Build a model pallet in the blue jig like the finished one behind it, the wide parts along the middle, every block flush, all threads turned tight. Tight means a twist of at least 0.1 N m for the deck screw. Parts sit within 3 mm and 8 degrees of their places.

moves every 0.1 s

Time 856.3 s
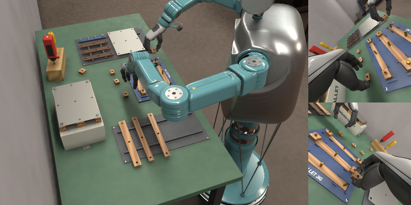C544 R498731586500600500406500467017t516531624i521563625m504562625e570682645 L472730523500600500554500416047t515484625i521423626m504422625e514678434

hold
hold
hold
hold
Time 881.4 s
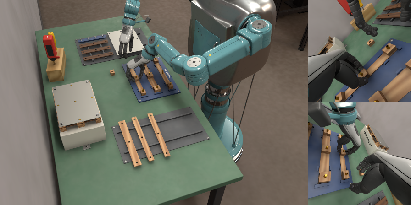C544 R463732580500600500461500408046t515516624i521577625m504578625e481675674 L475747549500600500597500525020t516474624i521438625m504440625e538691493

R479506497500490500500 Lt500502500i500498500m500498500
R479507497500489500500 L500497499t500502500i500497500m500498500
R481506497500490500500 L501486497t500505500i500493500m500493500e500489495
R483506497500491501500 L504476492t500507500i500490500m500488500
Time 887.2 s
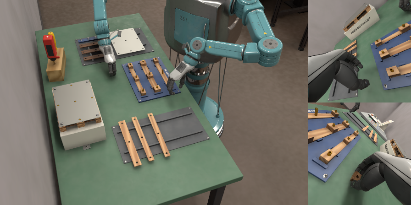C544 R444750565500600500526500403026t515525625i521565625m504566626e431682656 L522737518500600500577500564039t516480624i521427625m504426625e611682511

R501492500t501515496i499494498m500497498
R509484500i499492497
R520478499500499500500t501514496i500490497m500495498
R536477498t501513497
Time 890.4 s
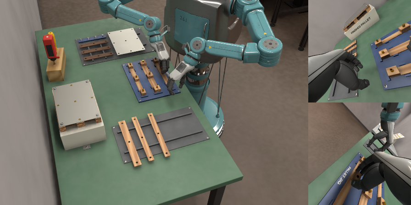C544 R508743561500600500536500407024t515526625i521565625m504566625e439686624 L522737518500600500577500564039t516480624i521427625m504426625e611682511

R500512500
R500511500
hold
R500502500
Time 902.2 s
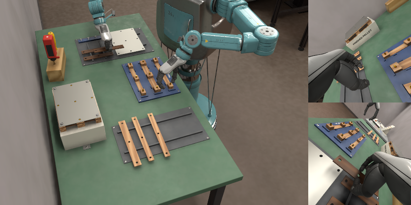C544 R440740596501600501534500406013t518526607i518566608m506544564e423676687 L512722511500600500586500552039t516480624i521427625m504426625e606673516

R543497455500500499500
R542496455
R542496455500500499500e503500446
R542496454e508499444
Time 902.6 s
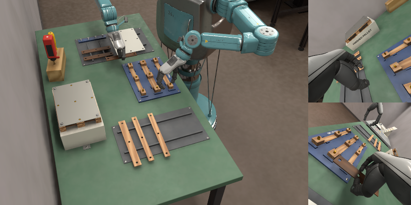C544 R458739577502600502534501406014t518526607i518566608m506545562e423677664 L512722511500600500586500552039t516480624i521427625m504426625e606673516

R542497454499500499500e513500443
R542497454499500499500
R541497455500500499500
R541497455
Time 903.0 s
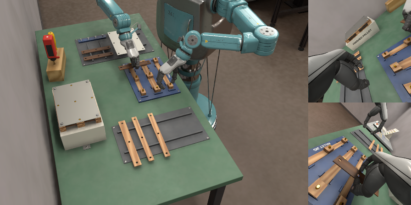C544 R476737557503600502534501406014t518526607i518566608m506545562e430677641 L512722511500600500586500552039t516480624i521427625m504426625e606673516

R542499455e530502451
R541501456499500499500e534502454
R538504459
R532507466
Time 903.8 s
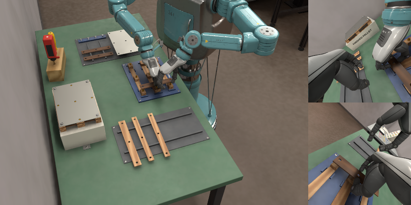C544 R500743530504600502535500406014t518526607i518566608m506545562e453684614 L512722511500600500586500552039t516480624i521427625m504426625e606673516

R500504499
hold
hold
R499501501501500499500
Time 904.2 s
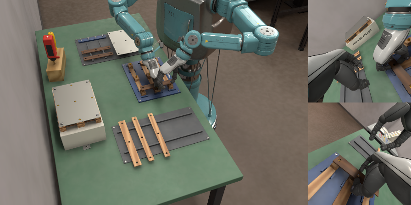C544 R501744530505600501535500406014t518526607i518566608m506545562e453686614 L512722511500600500586500552039t516480624i521427625m504426625e606673516

R499501501501501499500e500507502
R499502500e500510502
R500503500e501509502
R500504500
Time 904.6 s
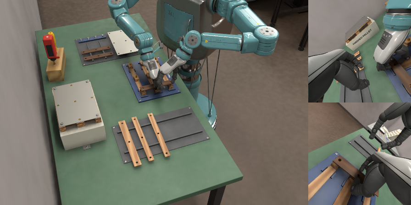C544 R500745530505600502534500406014t518526607i518566608m506545562e453689614 L512722511500600500586500552039t516480624i521427625m504426625e606673516

R500504500
hold
hold
R501503499
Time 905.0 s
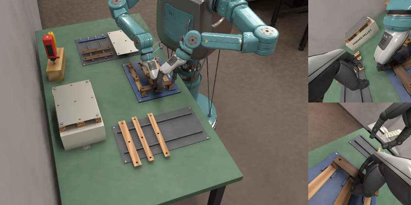C544 R500745530505600502534500406014t518526607i518566608m506545562e453690615 L512722511500600500586500552039t516480624i521427625m504426625e606672517

R501503498500499500500
R502503500
R501501501500500500500
R500500503500502500500
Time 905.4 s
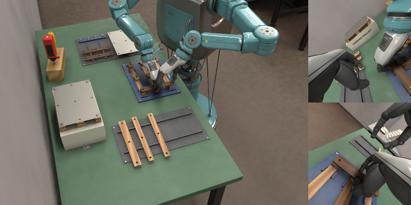C544 R501746530505600502534500406014t518526607i518566608m506545562e454690614 L512722511500600500586500552039t516480624i521427625m504426625e606673516

R499500503500503500500
R498500501500501500500
R497500500500498500500
R498500499
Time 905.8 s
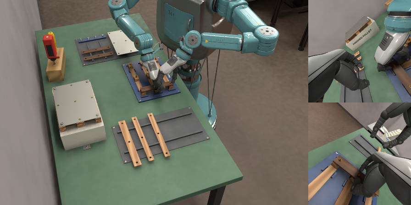C544 R500746530506600502534500406014t518527607i518566608m506545562e453690615 L512722511500600500586500552039t516480624i521427625m504426625e606672516

R498500499500498500500
R500500499500501500500
R501500499500503500500
R502500500
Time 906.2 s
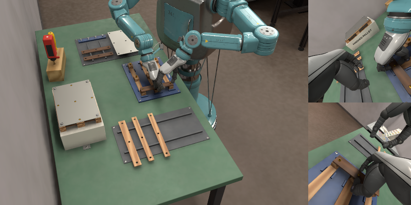C544 R500746530506600502532500405014t518527607i518566608m506545562e454690615 L512722511500600500586500552039t516480624i521427625m504426625e606672517

R502500501500500500500
R501500502500498500500
R499500502500497500500
R498500501500499500500
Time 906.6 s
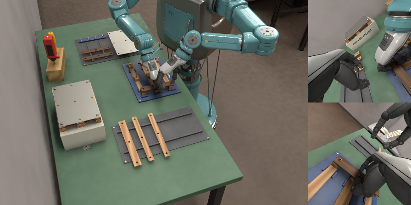C544 R501746530506600502535500406014t518527607i517566608m506545562e454690615 L512722510500600500586500552039t516480624i521427625m504426625e606672516

R497500501500502500500
R499501500
hold
R500501500 L500500500
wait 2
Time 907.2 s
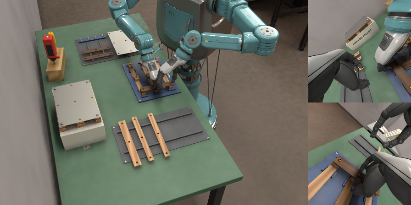C544 R500747530506600502533500406014t517527607i518566608m506545562e454690615 L512722511500600500586500552039t516480624i521427625m504426625e606672517

R500502500
R500504500
R500504500
hold
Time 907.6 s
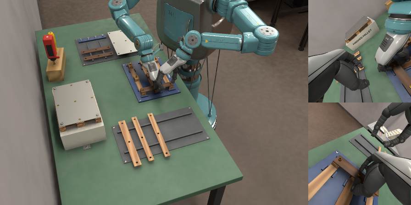C544 R500748530506600502533500406014t517527607i518566608m506545562e454691615 L512722511500600500586500552039t516480624i521427625m504426625e606673516

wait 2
R500501500t500501499i500497499
R500502500t501500500i500499500
Rt500499500i500501500
Rt500498500i500502500
R500501500t499497500i500503500
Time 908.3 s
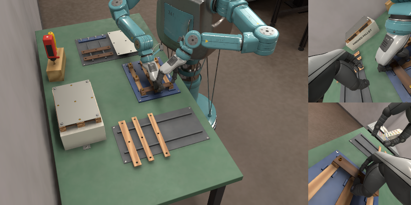C544 R500748530506600502533500406015t518526607i517567608m506545562e454691615 L512722511500600500586500552039t516480624i521427625m504426625e606673517

R499497501t499496500i499504500
R495487505t499494500i499507500m500499504
R489479511m500499506
R477480522m500500506e473486519
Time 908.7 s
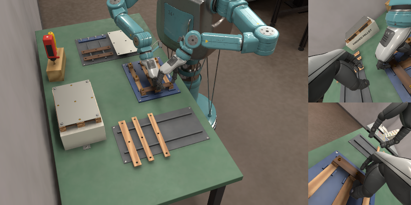C544 R498744533506600502533500406024t517520607i516574608m506544566e450689617 L512722510500600500586500552039t516480624i521427625m504426625e606672517

R466485533m500500506
R458491540500499501500m500500506
R456496543i500499500
R456499543501500501500m500500503
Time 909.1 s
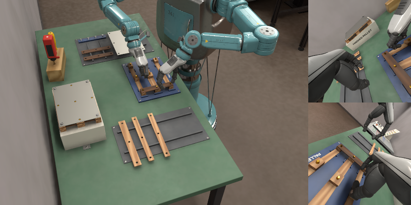C544 R482739548504600501533499406025t516519607i516575608m506544573e435686633 L512722511500600500586500552039t516480624i521427625m504426625e606672517

R456500544e472495550
R455501544500500501500e476494552
R455501543e481495553
R456501543e487495552
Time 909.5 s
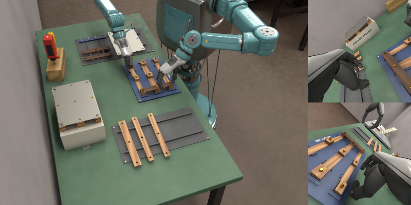C544 R463739567503600500533499406025t516519607i516574608m506544574e425684655 L512722511500600500586500552039t516480624i521427625m504426625e606673516

R456501543501500501500
R456501543
R456502543500500501500
R456503543
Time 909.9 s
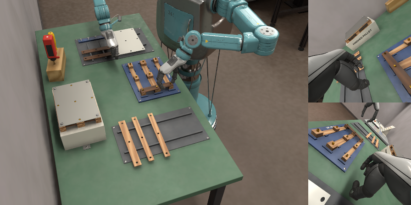C544 R445740585502600500533500406025t516519607i516574608m506544574e423683677 L512722511500600500586500552039t516480624i521427625m504426625e606673517

R456503542500500501500
R457505541
R459507539500500501500e507495532
R465511535e506495524
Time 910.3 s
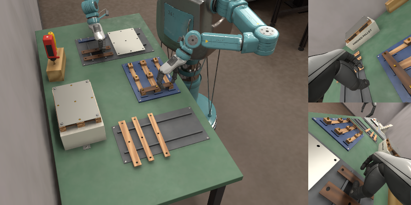C544 R426742603501600500533500406025t516519607i516574608m506544574e426681694 L512722511500600500586500552039t516480624i521427625m504426625e606673516

R471513528
R481517518
R490518509
R496512503
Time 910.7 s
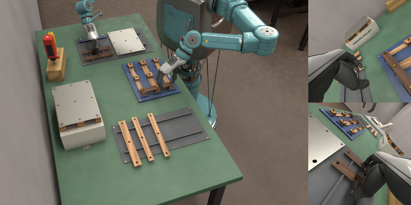C544 R418748611501600500533500406025t516519607i516574608m506544574e427682699 L512722511500600500586500552039t516480624i521427625m504426625e606673516

R499504501500500501500
hold
hold
R500505500t500502500i500497500
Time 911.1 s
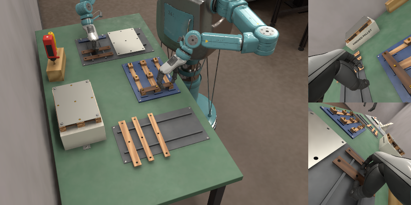C544 R417749612500600500533500406025t516519607i516574608m506544574e427682699 L512722511500600500586500552039t516480624i521427625m504426625e606673516

R501509500t500505500i500495500
R501507500i501495500
R500502500i501495500
Ri501495500
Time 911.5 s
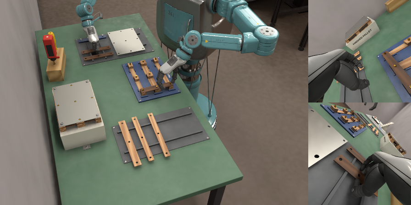C544 R418752612500600500533500406018t516523607i517569608m506544574e427683699 L512722511500600500586500552039t516480624i521427625m504426625e606673516

Rt501502500i501495500
Rt501503500i501495500
Rt501504500i500495500
Rt500501499i500498499
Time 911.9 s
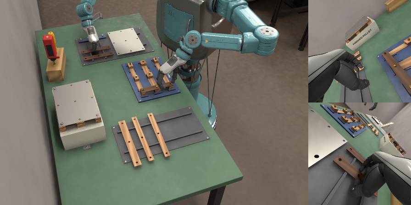C544 R418752612500600500533500406014t517525607i518564609m506544574e427683699 L512722511500600500586500552039t516480624i521427625m504426625e606673516

Rt500503498i500497497m500500497
R500498500
R501493499t500505498i501494497m500500497
R508485494i501493498m500500497
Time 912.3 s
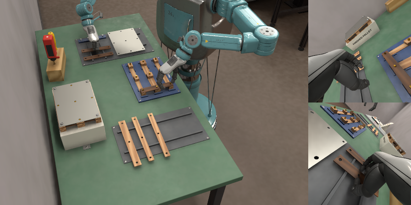C544 R418750611500600500533500406014t517526607i517565608m506544571e427683699 L512722511500600500586500552039t516480624i521427625m504426625e606673516

R517480487
R531480476501499499500m500500497
R541483468
R547488464m500500497
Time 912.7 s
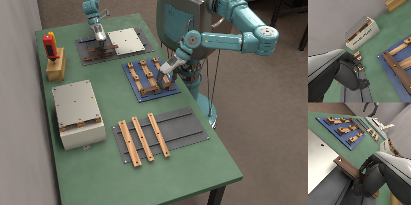C544 R432742601501600501534501406013t517526607i517565609m506544568e425682694 L512722511500600500586500552039t516480624i521427625m504426625e606673516

R550491463500500499500e492498465
R551493462500500498500m500500497e493499460
R550493461500500498500
R551494461500500498500m500501497
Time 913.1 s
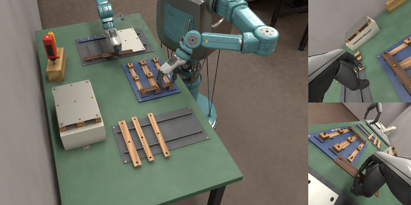C544 R453739584502600501534500406013t517526607i517565609m506544565e423682677 L512722511500600500586500552039t516480624i521427625m504426625e606673516

R551495462500500498500
R551496462
R550498462500500498500e512504445
R548500463
